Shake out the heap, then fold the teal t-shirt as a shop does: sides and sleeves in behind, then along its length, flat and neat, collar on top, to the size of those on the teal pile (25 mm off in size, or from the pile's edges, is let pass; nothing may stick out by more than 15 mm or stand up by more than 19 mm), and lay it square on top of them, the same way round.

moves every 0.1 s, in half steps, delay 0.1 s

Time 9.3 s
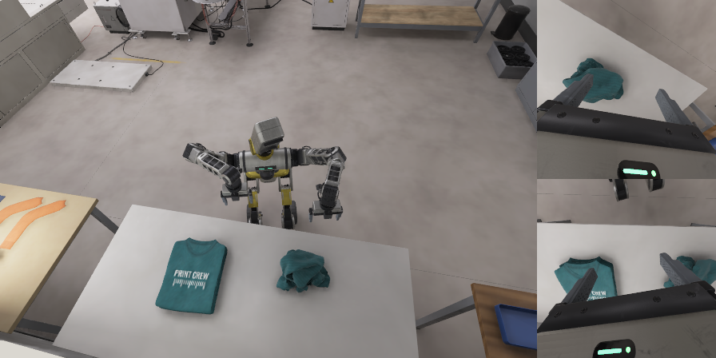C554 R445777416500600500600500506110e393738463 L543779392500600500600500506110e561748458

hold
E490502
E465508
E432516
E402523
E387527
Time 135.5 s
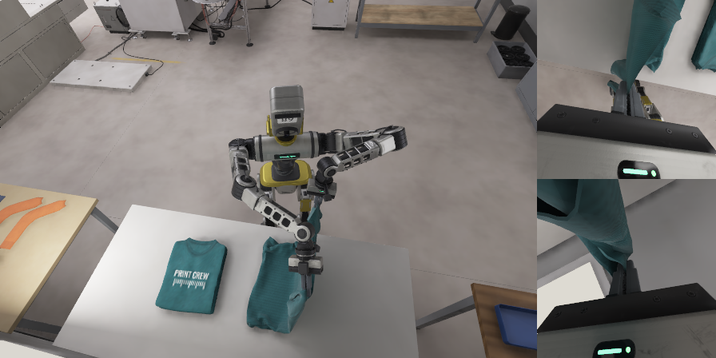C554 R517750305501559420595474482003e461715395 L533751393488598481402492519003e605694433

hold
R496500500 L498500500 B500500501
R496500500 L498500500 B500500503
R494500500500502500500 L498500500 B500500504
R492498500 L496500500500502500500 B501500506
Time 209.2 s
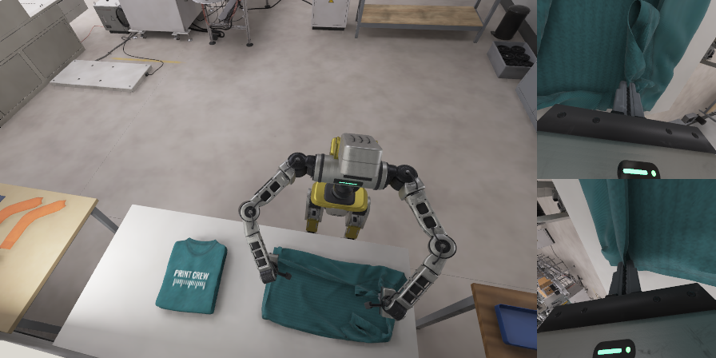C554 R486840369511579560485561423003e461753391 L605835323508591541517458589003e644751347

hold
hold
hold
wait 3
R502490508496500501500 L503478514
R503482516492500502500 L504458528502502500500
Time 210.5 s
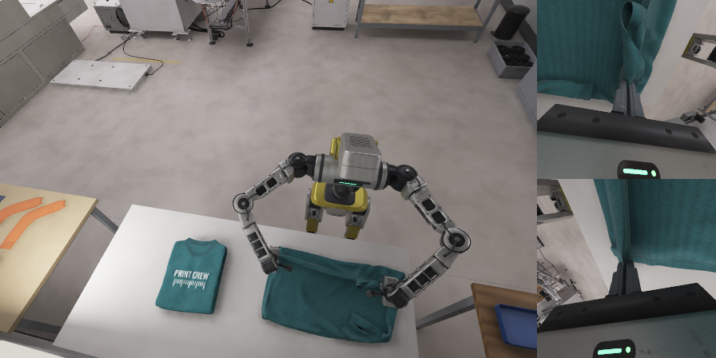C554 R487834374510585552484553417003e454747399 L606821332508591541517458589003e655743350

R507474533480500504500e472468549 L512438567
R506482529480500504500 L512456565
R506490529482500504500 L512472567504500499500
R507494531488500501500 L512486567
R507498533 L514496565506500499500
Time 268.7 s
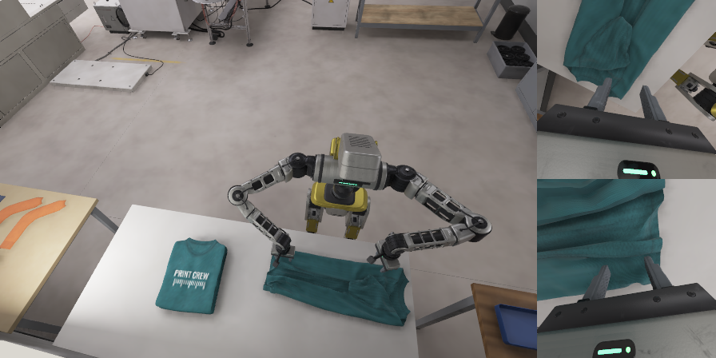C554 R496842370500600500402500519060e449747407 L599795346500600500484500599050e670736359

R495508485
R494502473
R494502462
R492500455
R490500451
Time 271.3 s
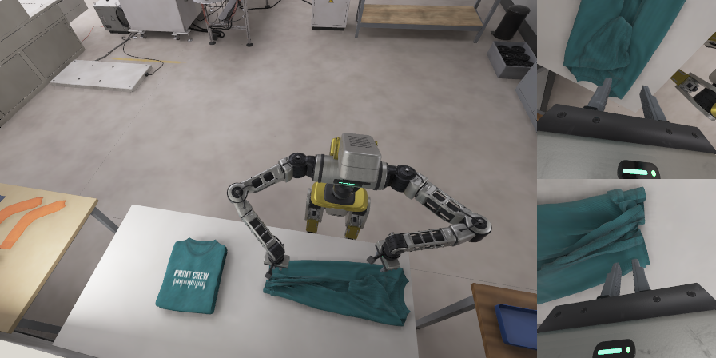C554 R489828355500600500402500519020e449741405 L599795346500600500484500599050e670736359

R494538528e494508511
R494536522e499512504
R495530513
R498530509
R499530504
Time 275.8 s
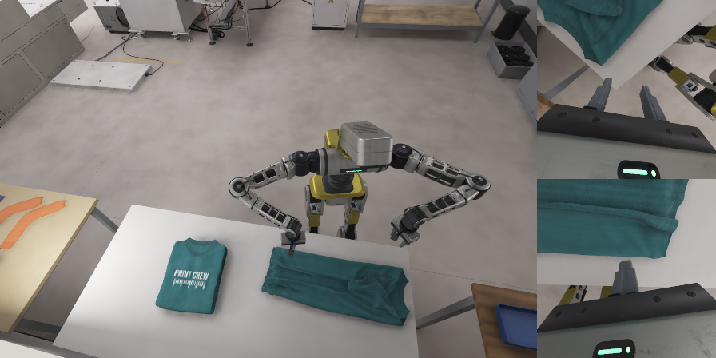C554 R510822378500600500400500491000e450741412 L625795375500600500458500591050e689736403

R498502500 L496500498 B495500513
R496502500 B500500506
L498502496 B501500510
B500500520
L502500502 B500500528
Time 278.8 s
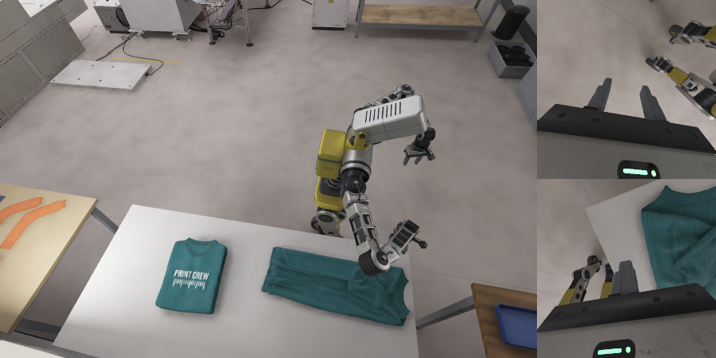C554 R629822374500600500475500403000e576741330 L670795482500600500400500490050e662737553

R498500499 L499500498 B500500508
B495500502
B484500500
B470500500
R496498501 B458500500
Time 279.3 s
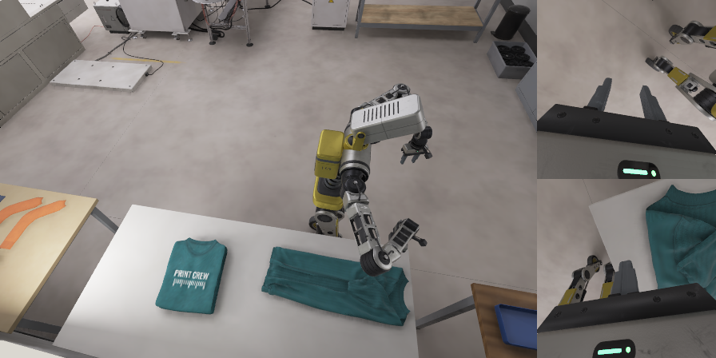C554 R625822376500600500477500403000e574741332 L663795485500600500401500488050e653737557

B448500500
B441500500
B438500500
B439500500
B444500501
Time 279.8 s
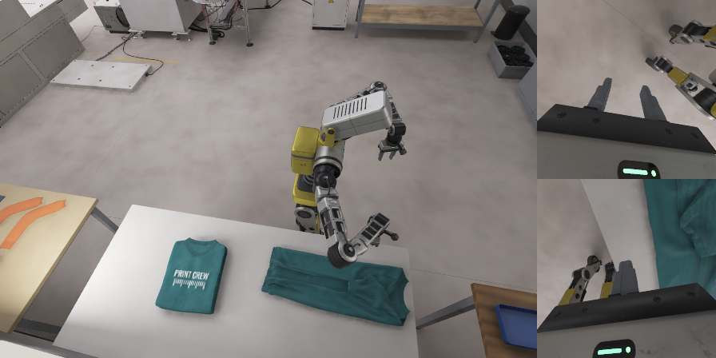C554 R597822383500600500477500403000e550741338 L636795492500600500401500488050e629737563

B452500501
B462500500
B474500499
B488500500
B498500497
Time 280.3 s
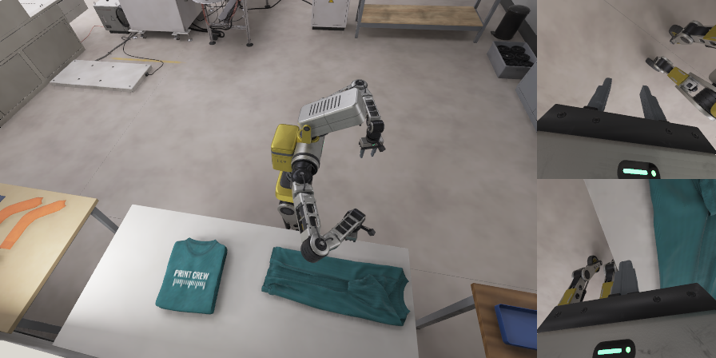C554 R576822388500600500477500403000e527741343 L615795497501600500401500488050e606737569

B502500491
B501500483
B500500476
B499500469
L501500498 B499500461
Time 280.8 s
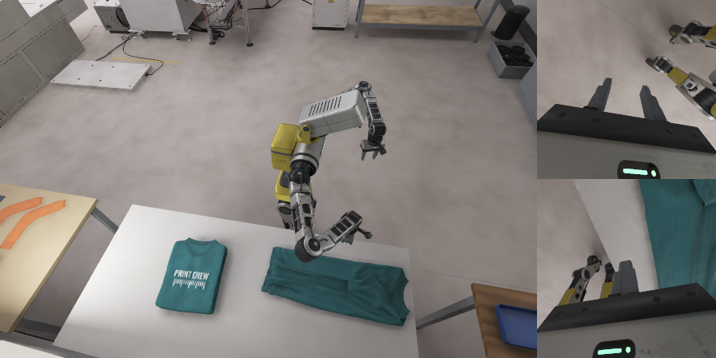C554 R572822385500600500472500404000e520741343 L617795492500600500400500494050e610737565

B500500454
R497500499 B500500448
B500500443
B500500437
B500500432
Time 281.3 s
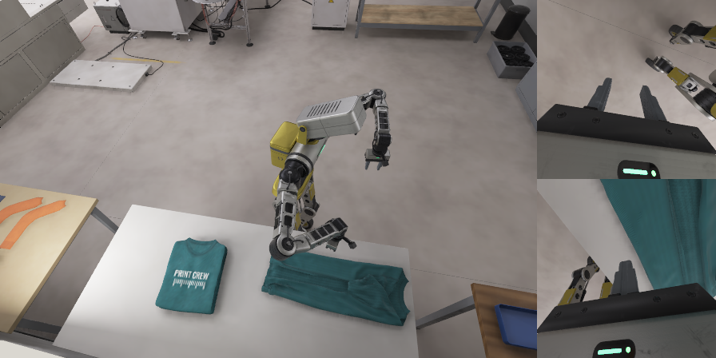C554 R554822377500600500454500411000e497741345 L618795473500600500401500513050e625737547

B500500428
B500500425
B500500422
B500500419
L499500499 B500500417
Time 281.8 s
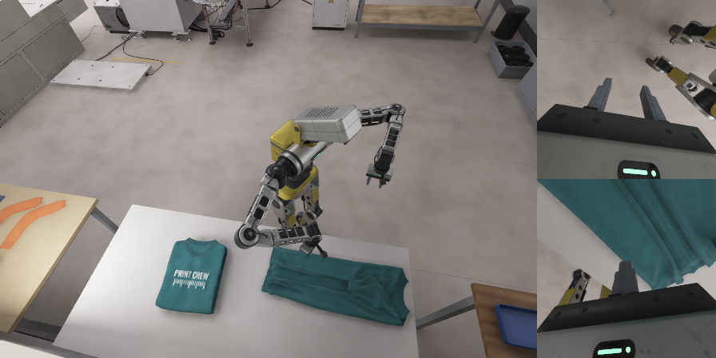C554 R525822371500600500431500428000e462741356 L614795445500600500408500540050e640737516

B500500416
B500500416
B500500417
B500500418
B500500420
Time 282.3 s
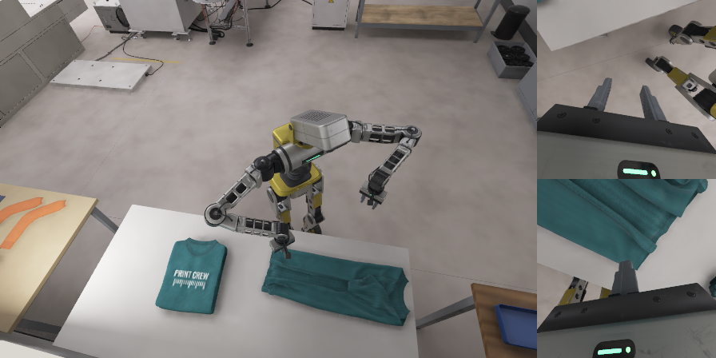C554 R493822375500600500412500453000e428741380 L600795417500600500425500567050e647737476

B500500423
B500500426
B500500430
B500500434
L502500500 B500500439
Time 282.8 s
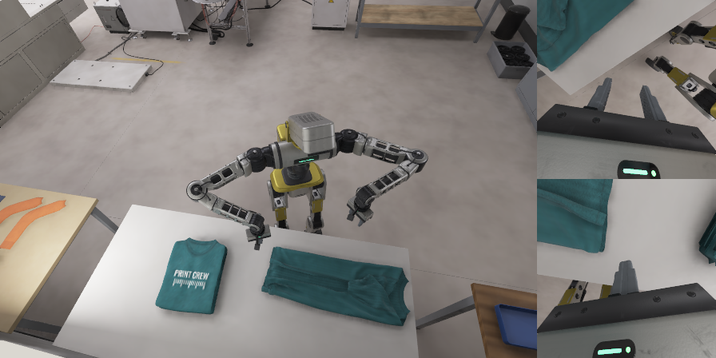C554 R466822386500600500402500479000e405741410 L581795397500600500447500585050e642737439

B500500445
B500500451
B500500457
B500500464
B500500471
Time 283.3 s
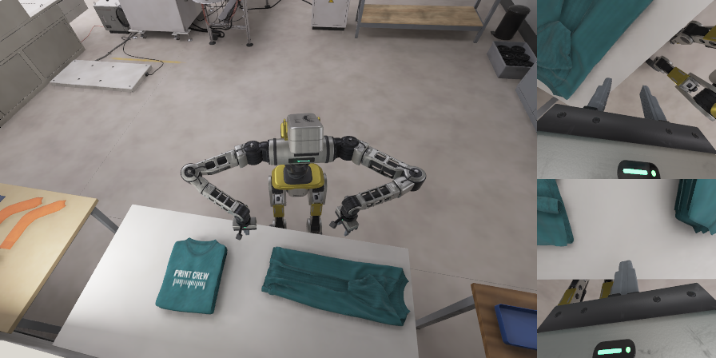C554 R450822398500600500400500498000e395741434 L565795387500600500464500593050e633737416

B500500478
R502500498 B500500486
L502500502 B500500494
hold
hold
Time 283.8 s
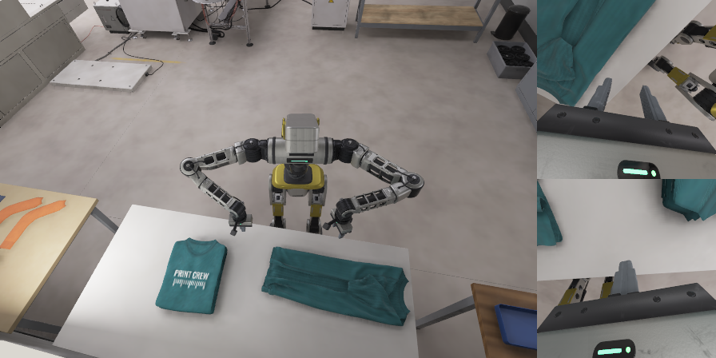C554 R446822402500600500400500504000e392741443 L560795385500600500469500595050e628737408

hold
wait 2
R500498500e498506502 L500498500e500504500
Re498512506 Le500510500
Re498516508 Le502514502
Re498518508 Le498514500
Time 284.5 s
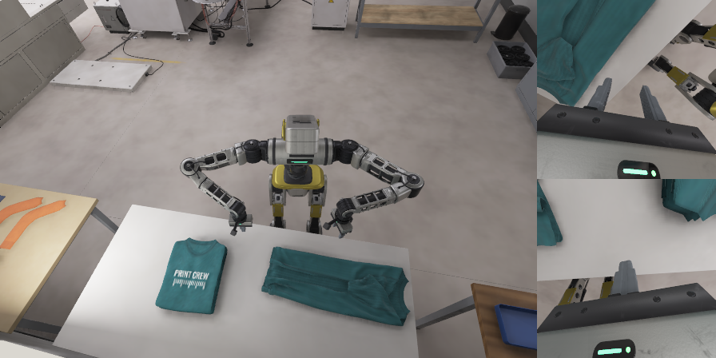C554 R446822402500600500400500504000e392743443 L560795385500600500469500595050e629738408

Re496524508 Le498516500
Re497526510 Le498518500
R500498500e496528508 Le498520500
Re498528508 Le498520500
Re498528506 Le498522500
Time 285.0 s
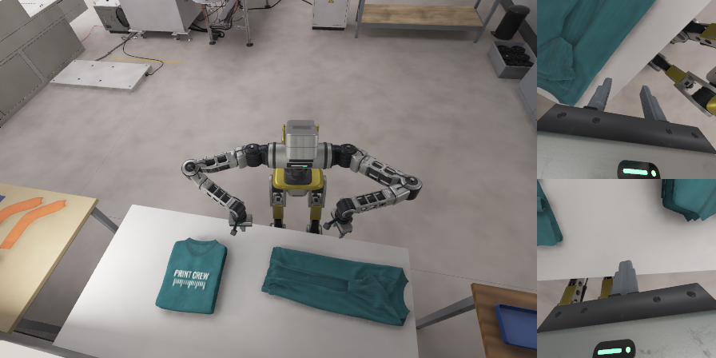C554 R446822402500600500400500504000e391749446 L560795385500600500469500595050e628742408

Re498528506 Le498522500
Re498528506 Le498520500
Re498526504 Le498520500
Re500526504 Le496520500
R500502500e500532504 Le496522500
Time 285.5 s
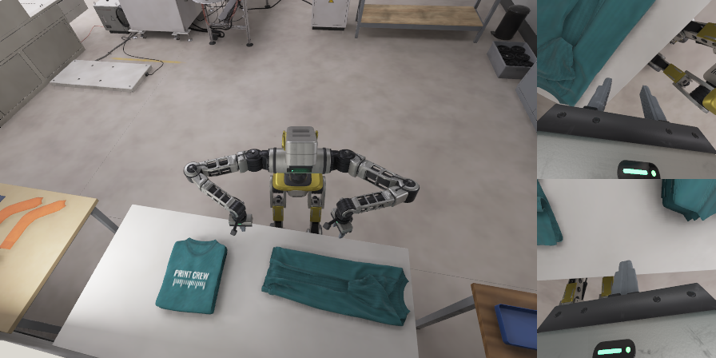C554 R446822402500600500400500504000e391757448 L560795385500600500469500595050e628748408

Re500534504 L500500500e496524500
Re500528502 Le496520500
Re500520500 Le496514500
L500502500
R500502500
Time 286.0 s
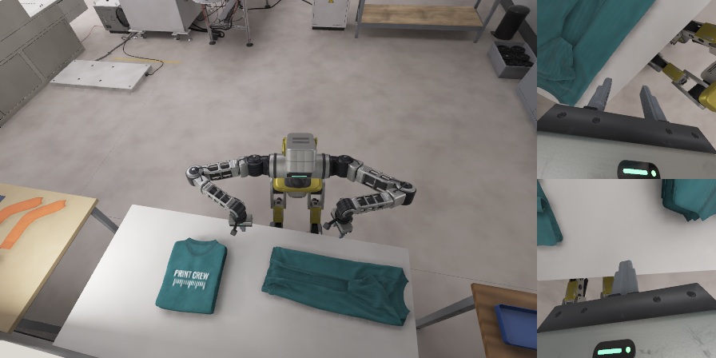C554 R446822402500600500400500504000e391764449 L560795385500600500469500595050e627753409

L500502500
hold
hold
R508502467498502500540 L476514499500492500500
R516502435494506500540 L452528499500482500500
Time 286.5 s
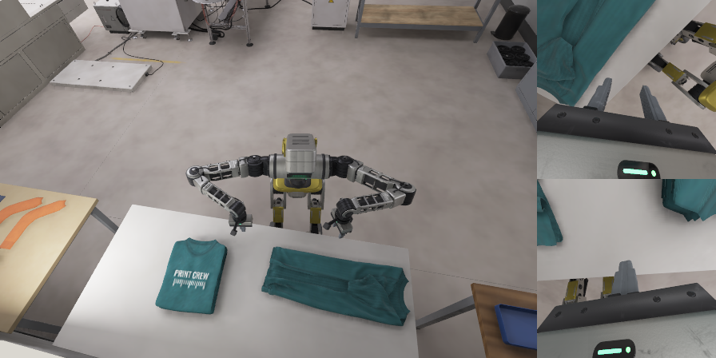C554 R446822402500600500400500504000e391764448 L560795385500600500469500595050e627754409

R521502423494506500540 L444534495500480500500
R520500427494506500524 L444532495500480500500
R520500429492506500500 L446532499500480500500
R520502429492508500500 L446532497500480500500
R520502433494508500500 L446532497500480500500
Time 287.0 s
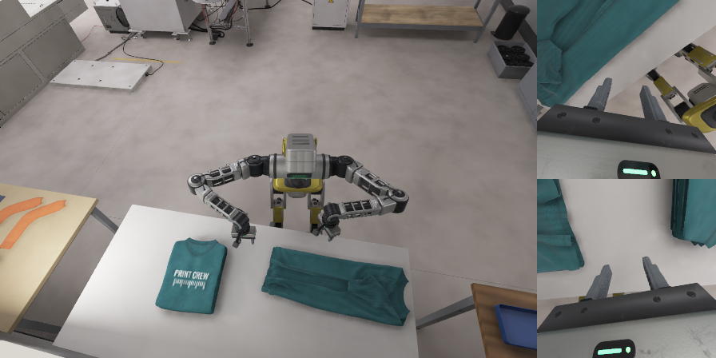C554 R451822383499600495400500509055e396762433 L546803384500600500453500588050e616754399

R520502435494506500500 L446530497500480500500
R520504439492506500500 L446528499500480502500
R521504443492506500500 L448528499500480502500
R521502445492506500500 L448528499498480500500
R521502447494506500500 L448528497498480500500
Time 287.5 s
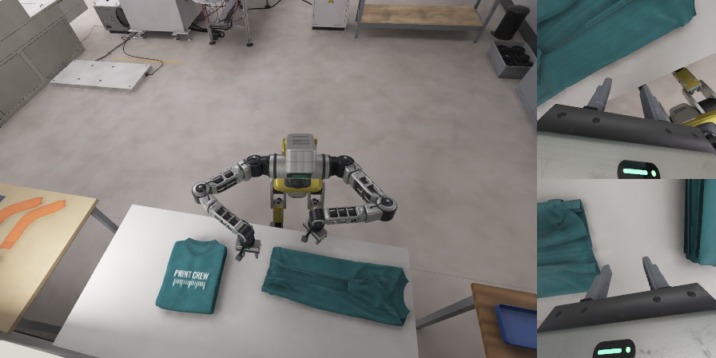C554 R457823366498599489401500516055e404762420 L532811384500600501437500578050e603757391

R521504453496504500500e530496466 L448528497498478502500
R521506455e534492466 L450526497496478504500
R521506455e532498468 L450524497494478504500e453506489
R521508457 L450526497494476502500e455500491
R520510459 L450526497496476502500
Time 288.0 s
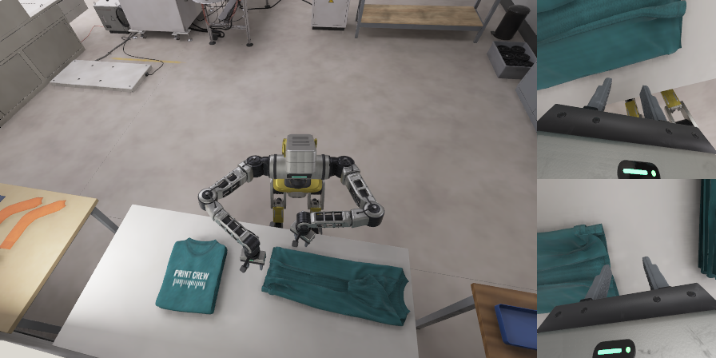C554 R463824351498599487402500518055e415761409 L516819382499600497421501562050e587759386

R520510461 L450524497496478502500
R522510461 L450522497494478504500
R522514463 L452524497494478504500
R522514465 L454524497494476502500
R522514467 L452522497494476502500
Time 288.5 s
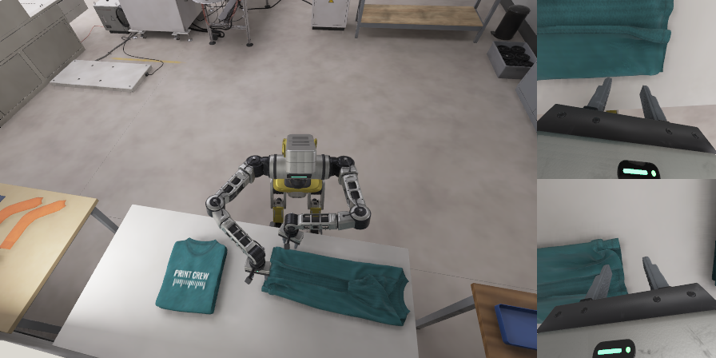C554 R468827342498599487402500518055e422764403 L504825382498600493411501545050e577761385

R522516471 L452522497496478502500
R522516471 L454522497496478504500
R522516473 L454522497494478504500
R521516479 L458518499494478502500
R511510487 L474512500
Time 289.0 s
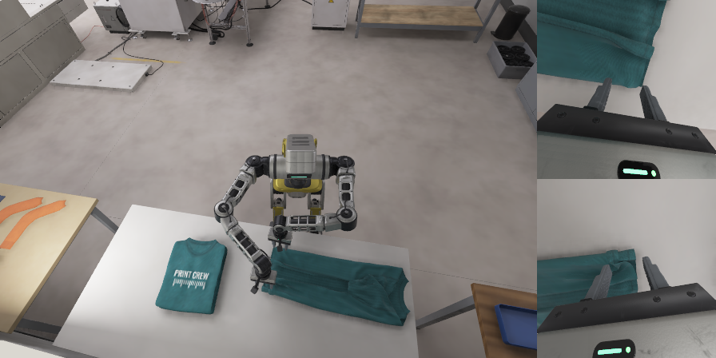C554 R475832333498599487402500518055e433767397 L490832381497599487403500523050e561765386

L492504498498496502500
hold
L500498500500500500500
R500500500
hold
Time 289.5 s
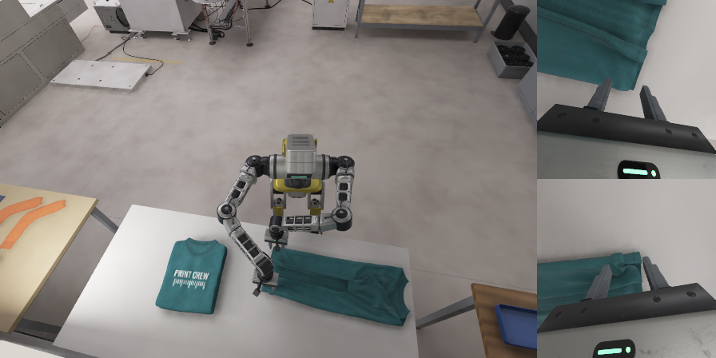C554 R476833332498599486402500518055e434767396 L488833380497599486402500519050e560766386

R500502500500500500513 L500502500500500500506
R500512502500500498500 L500514500500500498500
R500522502502500496500 L500524500502500496500
R500526502502500494500 L498528502502500494500
R502526502502500494500 L500528502502500494500
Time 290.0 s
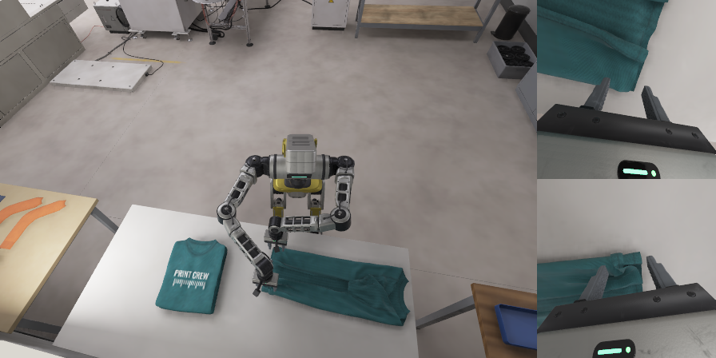C554 R476835332499599487402502518068e434769396 L488835380499599487402501519056e559767386

R502524502502500494500 L500526502500500494500
R502522502500502494500 L500522500500500494500
R500520502500502494500 L500520500502500494500
R500520502502500496500 L500518500502500494500
R500518500 L500518500
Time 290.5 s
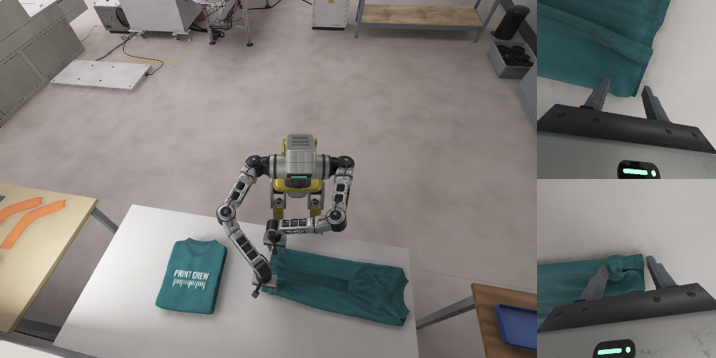C554 R476841333505599487402507519068e432773397 L488842381505599488402507519056e555770387

R502514500500500498500 L500516502
R500514500 L500514500
R500512500 L500512500
R500508500 L500508500
hold
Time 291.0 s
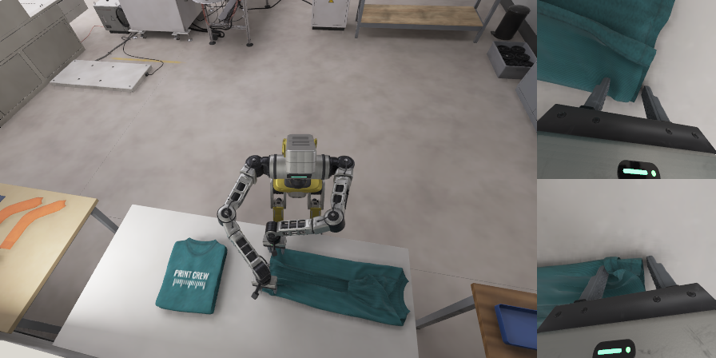C554 R476845333506599488402509519068e433775397 L488846381506599488402509519056e554773388

hold
hold
R502500500500500500492 L502502500500500498493
R506500498500500500485 L506502500500500498487
R508500498 L508502498
R508502498500500502490 L508500498500500500490
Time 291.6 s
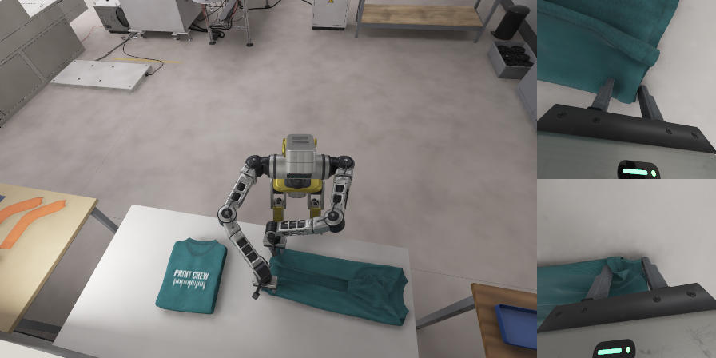C554 R477846333507599488402509519053e433775397 L488846381507599488402509519044e554773388

R508502498500500500490 L508500498500500500490
R508500498500500500492 L506500498500500500497
R508500500 L506502498
R508500500500500500492 L508502500502500500492
R508502498 L508500500
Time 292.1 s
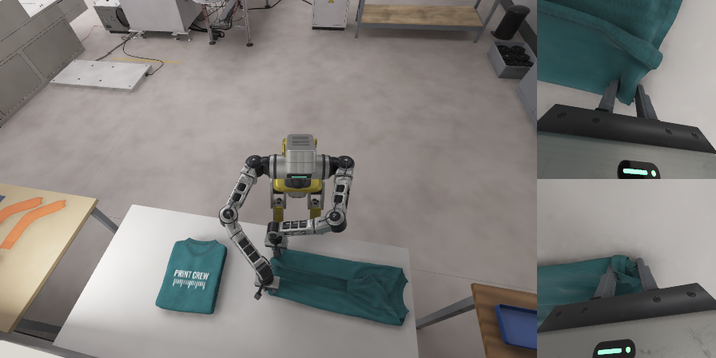C554 R479845332506599488402509519027e435775396 L490846380507599488402509519023e556772387

R508502498500500500492 L506500500500500500494
R508500500 L506502498
R506500500500500500492 L506502498500500500493
R508502498 L506502498
R508502498500500500495 L506504498500500500495
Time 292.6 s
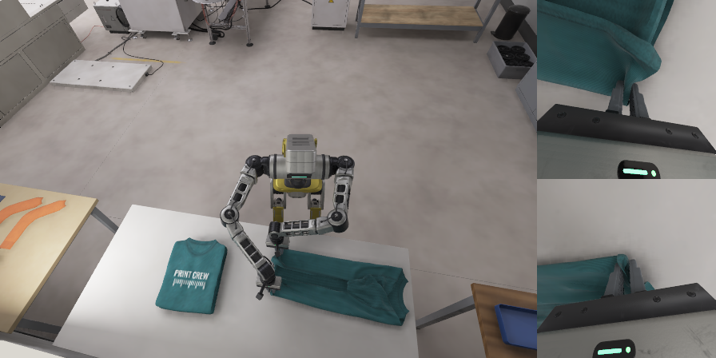C554 R481845332507599488402509519012e436775396 L492846380507599488402509519012e557772387

R508502498 L508504498
R508502498 L508504500
L506504500
hold
hold
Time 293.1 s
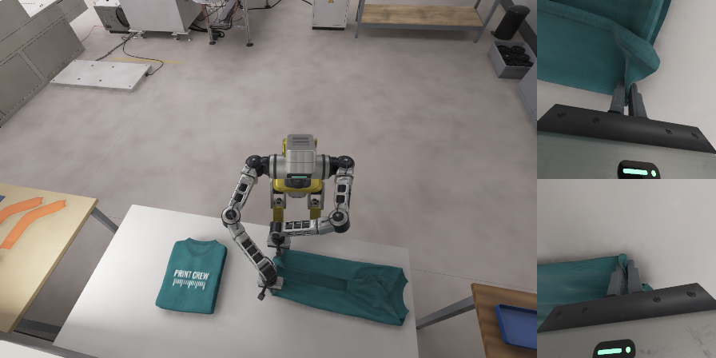C554 R483845332507599488402509519007e438775395 L493845380507599488402509519008e559772386

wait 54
R504492496498500498500 L504494498498500498500
R506484494494500496500 L506486498494500494500
R506480494492500494500 L506482500492502494500
R506480494492500494500 L504480502492502494500
R506480494492502496500 L506480500492500494500
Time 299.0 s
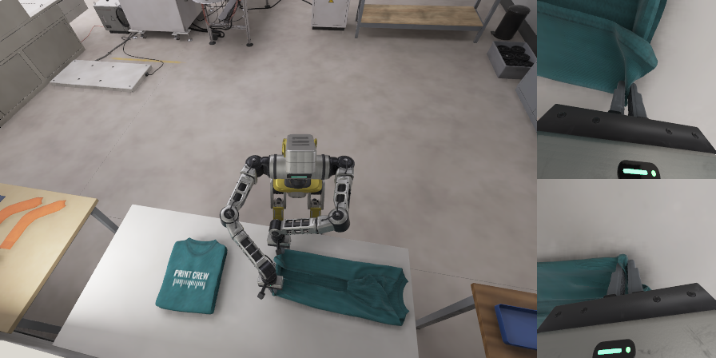C554 R484842331510598484402513518007e436774396 L494843380510598483403513519008e558769386

R508480494492502496500 L506480498492500496500
R508480494492500494500 L506480500492502496500
R506480494492500494500 L506478500492502494500
R506480494492502494500 L506480500492502494500
R506482494492502494500 L504482500494500494500
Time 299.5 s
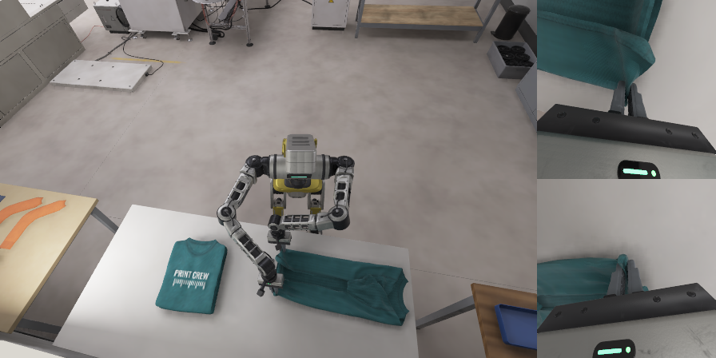C554 R486837329513596476403518518007e433772397 L496837379514596476404519519008e557765387

R504490496e492488504 L504488500496500496500
R500496498
hold
hold
hold
hold
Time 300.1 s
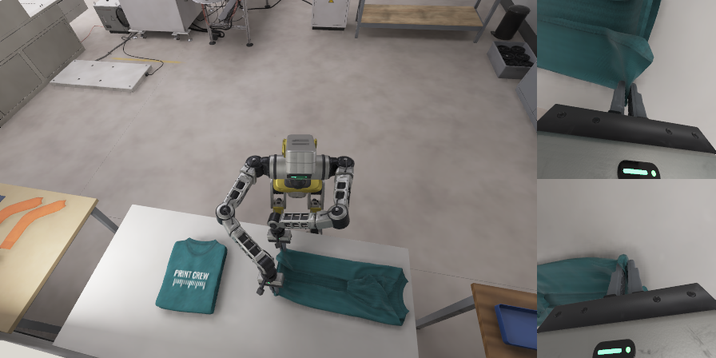C554 R487834328515595473404520518007e432770397 L496835379516595473404521518008e557763387

R504494496496500500500 L502494502498500500500
R506488492492502500500 L506488502496500500500
R506484492492502500500 L508484500494502502500
R506484492492502502500 L508484500494502502500
R505484490492502500500 L508484502494500500500
R506486492494500500500 L508486502494500500500
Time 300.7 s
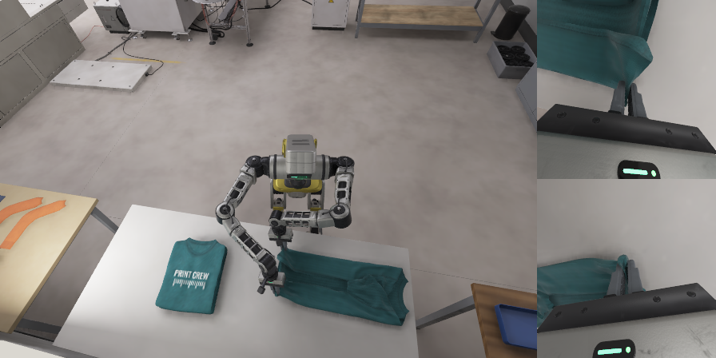C554 R488832327514594468404521518007e432769397 L498832379514594469404521519008e559760387

R502492494496500500500 L504492502
hold
L500500502
hold
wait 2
R512478495496502504500 L512478499496502502500
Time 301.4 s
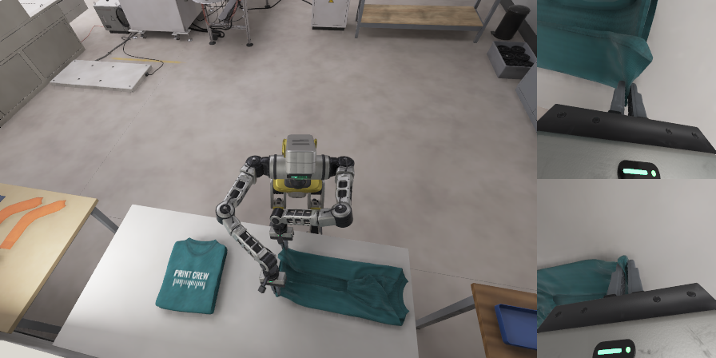C554 R489830326514593466404521518007e432768397 L499830379514593466404521518008e560759387

R525456490492502506500 L526456496492502506500
R535446490489502509500 L534446494492502508500
R533450490489502509500 L534450494492502508500
R533452488490502509500 L536452492490502507500
R535452488490502509500 L538452492490502507500e551462507
